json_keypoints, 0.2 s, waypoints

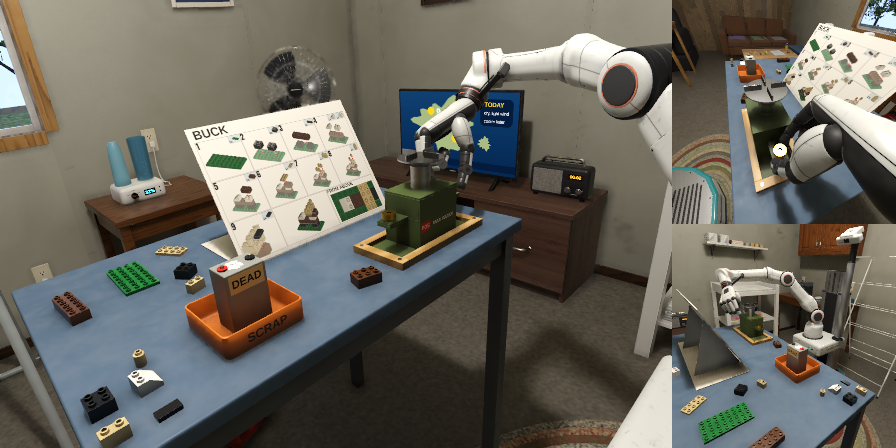R 616 -101 98, -38 31 -87, 61 79 1, 17, tips 21 39 177, 22 94 178, 9 62 105, -14 57 93, -30 55 85. Base. Camera 70 690 398, 71 -60 -37, -67 -74 -9
{"arm": {"points": [662.3, -137.3, 202.7, 605.1, -115.2, 97.9, 627.8, -86.0, 98.2], "thumb": [21.0, 39.5, 176.7], "index": [21.7, 93.6, 178.2], "middle": [9.2, 61.9, 105.3], "ring": [-13.9, 56.8, 93.4], "little": [-30.1, 55.3, 84.7]}, "base": [0.0, 0.0, 0.000]}

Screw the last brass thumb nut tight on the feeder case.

{"arm": {"points": [662.4, -137.4, 202.3, 606.5, -113.1, 97.7, 625.9, -88.1, 97.9], "thumb": [21.0, 44.5, 176.7], "index": [21.7, 88.6, 178.2], "middle": [9.1, 62.2, 105.2], "ring": [-13.9, 57.0, 93.4], "little": [-30.0, 55.9, 84.2]}, "base": [-0.1, -0.2, 0.000]}
